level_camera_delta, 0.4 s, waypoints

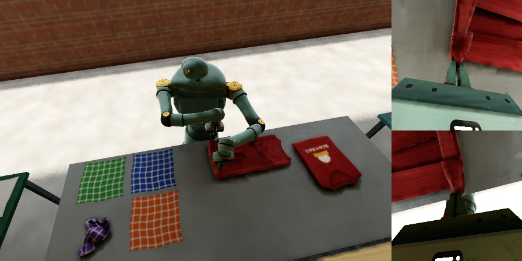R 69 1019 751, -9 100 -2, -98 -9 -17, 4. L 106 1018 540, -7 100 -1, 98 7 17, 6. Base. Camera 1955, -3 78 62, 100 4 0

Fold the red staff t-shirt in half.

R500500500500500500502 L500500500500500500499 B479580499
